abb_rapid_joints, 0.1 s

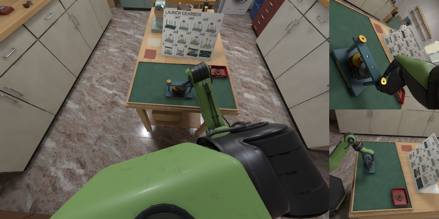R joints 12 20 124 -99 -4, 485 -304 126, -3 -38 -93, 100 -3 -2, 8, tips 14 30 124, 16 63 125, 6 44 71, -10 40 63. Torso joints 685. Base. Camera 111 -18 639, 43 -13 -89, -29 -96 0
MoveAbsJ [11.6,20.4,123.7,-99.1,-3.5], vmax, fine, tool0;
g_MoveTo 8.2;
Set_thumb [13.7,30.4,124.1];
Set_index [15.5,63.4,125.2];
Set_middle [6.3,43.7,71.4];
Set_ring [-9.7,40.0,62.7];
Set_torso [684.6];
Set_base [0.0,0.0,0.0];

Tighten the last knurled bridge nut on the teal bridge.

MoveAbsJ [12.1,22.6,123.3,-102.5,25.2], vmax, fine, tool0;
g_MoveTo 0.0;
Set_thumb [16.7,39.4,121.6];
Set_index [17.0,53.5,122.7];
Set_middle [6.3,43.7,69.2];
Set_ring [-9.7,40.0,59.7];
Set_base [0.0,-0.1,0.0];
